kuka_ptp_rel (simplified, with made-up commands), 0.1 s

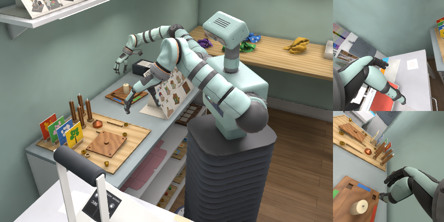R joints 29 106 -58 65 -32 59 88, 383 -661 186, 7 1 -100, 94 33 7, 27, tips 13 20 105, 20 59 105, 5 59 105. L joints 114 80 -65 96 131 -113 82, 471 259 512, 0 0 -100, -100 0 0, 81, tips 13 10 103, 18 -89 104, 3 -90 105. Torso joints 307. Base. Camera 658 1058 1036, -26 -79 -55, -95 31 0

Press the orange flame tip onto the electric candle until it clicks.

R: PTP_REL {A1 -0.11, A2 0.12, A3 -0.03, A4 0.16, A5 0.22, A6 -0.11, A7 -0.08}
R: GRIP(26.8)
